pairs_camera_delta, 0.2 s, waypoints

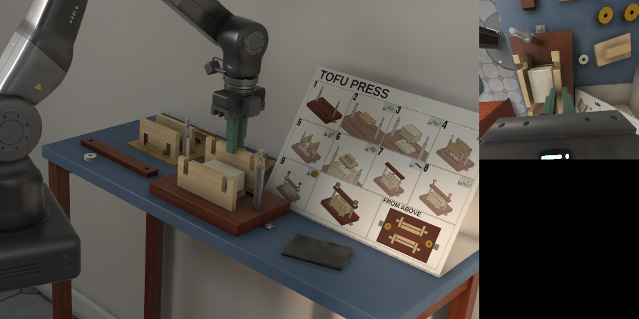R -9 -28 1563, -8 92 38, 67 -23 70, 11. Camera 698, 7 -92 -39

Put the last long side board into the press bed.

position x=-1 y=+14 z=+5 grip=-11
